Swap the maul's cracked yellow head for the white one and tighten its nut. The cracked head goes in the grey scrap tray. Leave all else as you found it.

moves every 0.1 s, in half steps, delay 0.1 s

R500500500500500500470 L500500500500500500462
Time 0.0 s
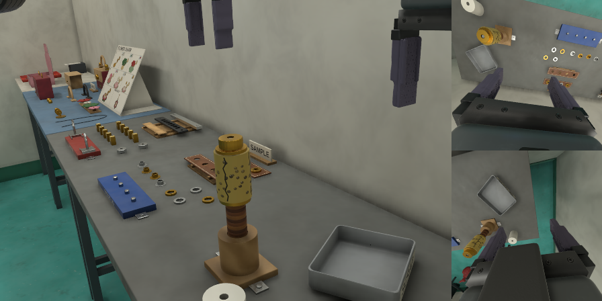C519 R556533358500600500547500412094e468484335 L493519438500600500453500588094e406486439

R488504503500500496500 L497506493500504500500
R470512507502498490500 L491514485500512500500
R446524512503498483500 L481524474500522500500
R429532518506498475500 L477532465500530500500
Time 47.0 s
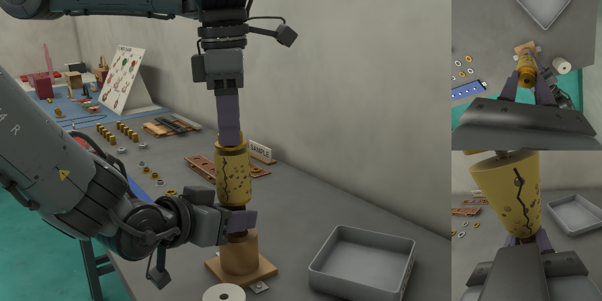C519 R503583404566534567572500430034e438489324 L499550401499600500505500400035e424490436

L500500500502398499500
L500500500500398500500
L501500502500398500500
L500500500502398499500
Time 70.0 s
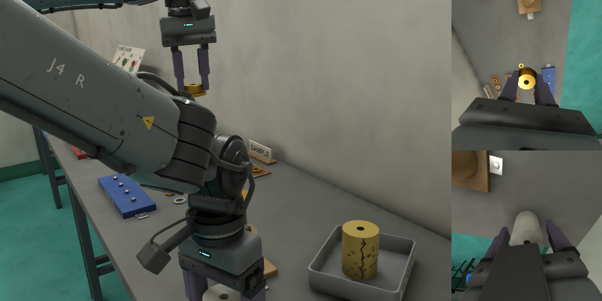C519 R494599361500600500577500437078e448488307 L484539449500600500401500483034e401490464

hold
hold
hold
R500500500500500500464
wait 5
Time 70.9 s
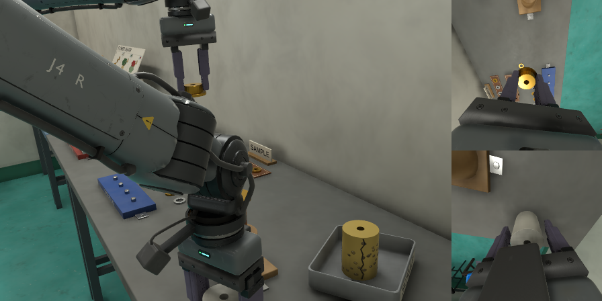C519 R494599361500600500577500437065e448488307 L484539449500600500401500483034e401490464

hold
hold
R500488500
R500466500
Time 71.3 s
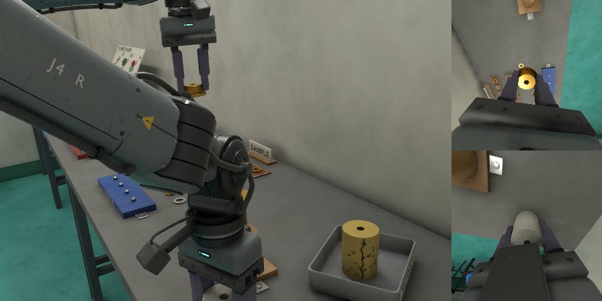C519 R494599361500600500577500437053e448488307 L484539449500600500401500483034e401490464

R502438499
R502414499
R500402500
R500398500
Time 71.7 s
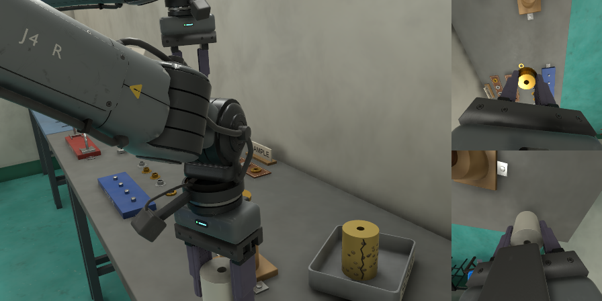C519 R494586361500600500577500437053e443485302 L484539449500600500401500483034e401490464

R502396503
R501396506
R505400513
R513404527
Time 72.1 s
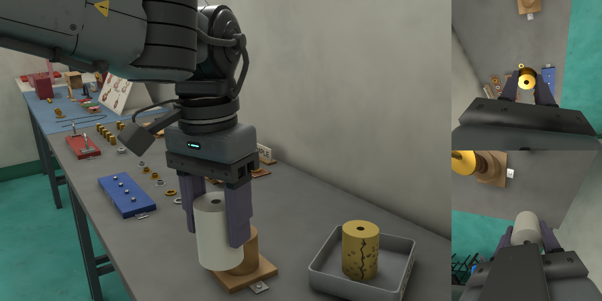C519 R494563362500600501577500437053e432482302 L484539449500600500401500483034e401490464

R522414547
R532430567
R540448581
R542466589
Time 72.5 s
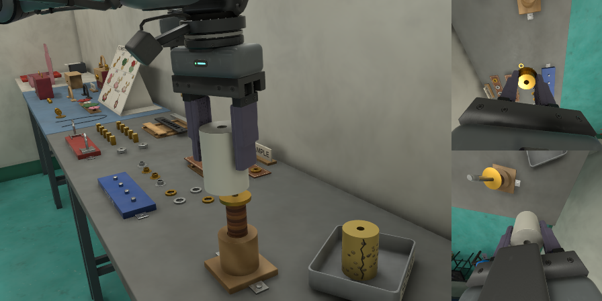C519 R498545371500600500577500437053e429485315 L484539449500600500401500483034e401490464

R541480592
R541486587500500500500
R533488573
R524492553
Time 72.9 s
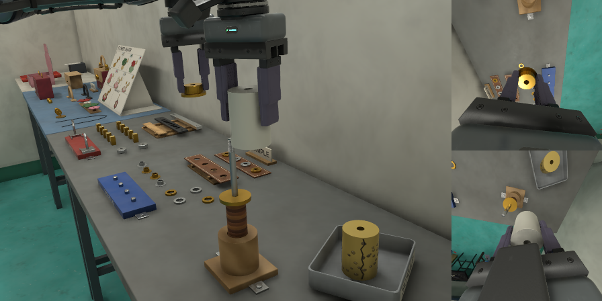C519 R507539391500600500577500437053e444491328 L484539449500600500401500483034e401490464

R512496530
R506498510
R501498502
hold
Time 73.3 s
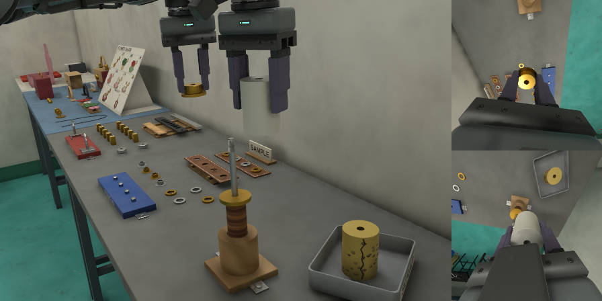C519 R511538398500600500577500437053e450492333 L484539449500600500401500483034e401490464

hold
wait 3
R486502504
R472504507
R460506511
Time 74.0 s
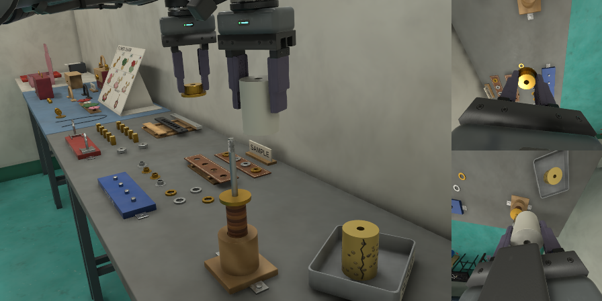C519 R510538399500600500577500437053e450492333 L484539449500600500401500483034e401490464

R456506512
R464504509
R476502507
R489504504
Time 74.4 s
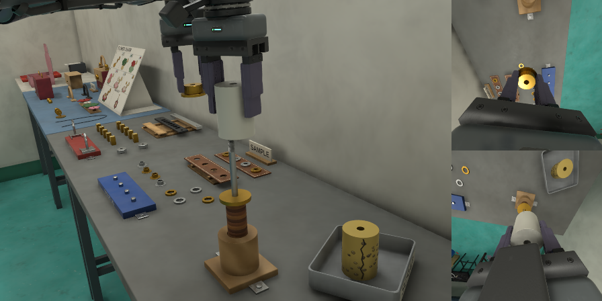C519 R501540401500600500577500437053e448492329 L484539449500600500401500483034e401490464

R497508502
R500510500
R503510501
hold
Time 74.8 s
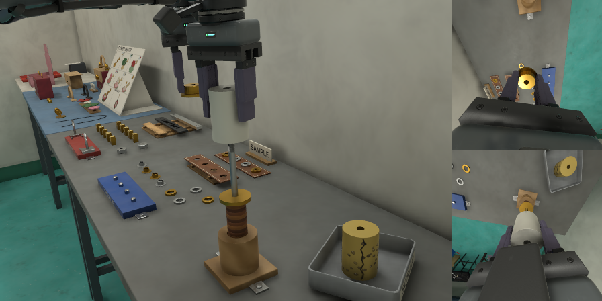C519 R500541401500600500577500437053e449492328 L484539449500600500401500483034e401490464

hold
hold
R500520500
R500542500
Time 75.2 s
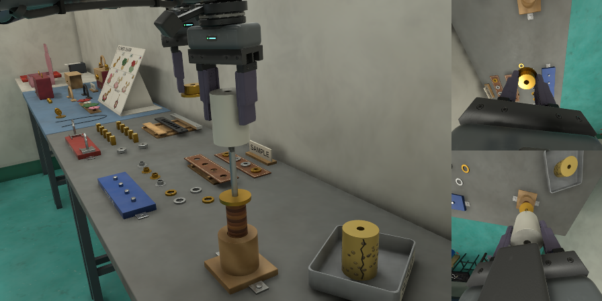C519 R500542401500600500577500437053e449492328 L484539449500600500401500483034e401490464

R500560500
R500570500
R500566500
R500552500
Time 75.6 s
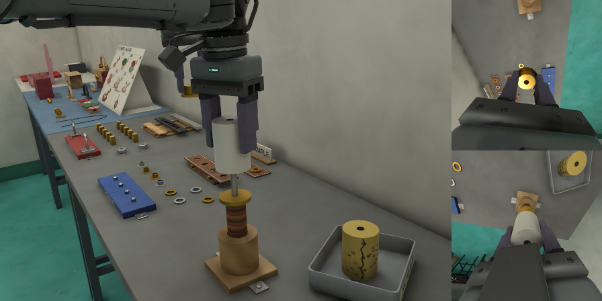C519 R500555401500600500577500437053e453492325 L484539449500600500401500483034e401490464

R500536500
R500524500
R501510502
R500502500
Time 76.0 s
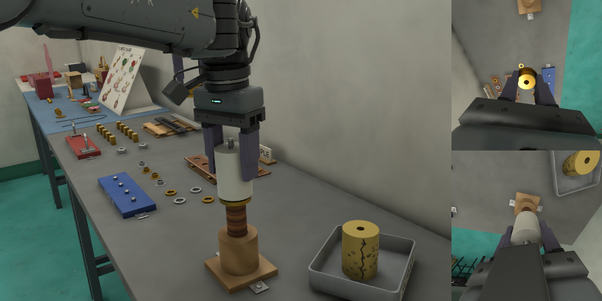C519 R500564401500600500577500437053e457492324 L484539449500600500401500483034e401490464

hold
hold
R500500500500500500519
hold
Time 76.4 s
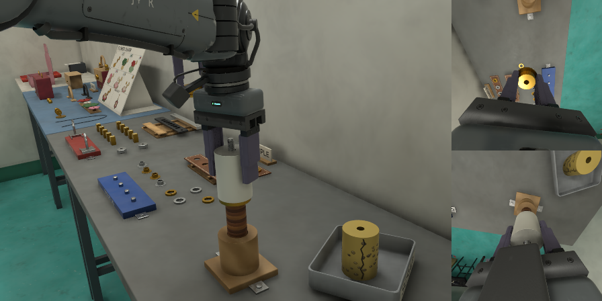C519 R500564401500600500577500437053e457492324 L484539449500600500401500483034e401490464

hold
hold
hold
hold
hold
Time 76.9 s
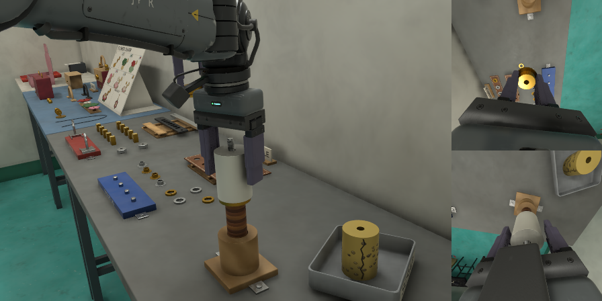C519 R500564401500600500577500437072e457492324 L484539449500600500401500483034e401490464

R500504500506500494500
R500506500512502489500
R498510497518502483500
R496512498525502479500
